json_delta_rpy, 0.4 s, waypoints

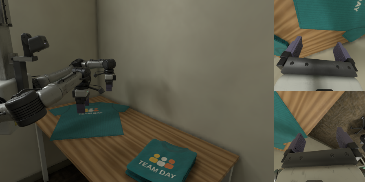R 461 -135 320, 0 0 -100, 0 -100 0, 94. L 564 275 309, 0 0 -100, 0 100 0, 94. Base. Camera 672 -1048 690, 7 95 -29, 100 -6 3

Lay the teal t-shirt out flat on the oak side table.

{"right": {"position": {"x": 2.4, "y": 2.7, "z": 0.7}, "rotation": {"roll": 0.1, "pitch": -0.1, "yaw": 0.0}}, "left": {"position": {"x": 2.5, "y": 2.7, "z": 1.9}, "rotation": {"roll": 0.1, "pitch": -0.1, "yaw": 0.0}}, "base": {"forward": 55.1, "left": 48.0, "turn_left": -0.1}}
